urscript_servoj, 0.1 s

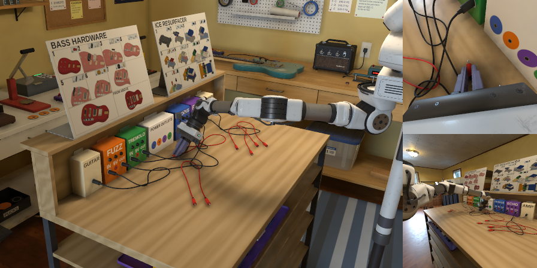R joints -41 97 110 70 115 78 -102, 916 216 866, 25 56 -79, 92 -40 0, 10. Torso joints 621. Base. Camera 113 1501 1600, 44 -81 -39, -87 -49 3
servoj([-0.7172, 1.6942, 1.9214, 1.2217, 2.0054, 1.3676, -1.7737])
rq_move(232)
set_torso([0.621])
set_base([0.000, 0.000, 0.0000])

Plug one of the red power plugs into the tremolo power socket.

servoj([-0.7224, 1.7119, 1.9097, 1.2278, 1.9923, 1.3793, -1.7632])
rq_move(255)
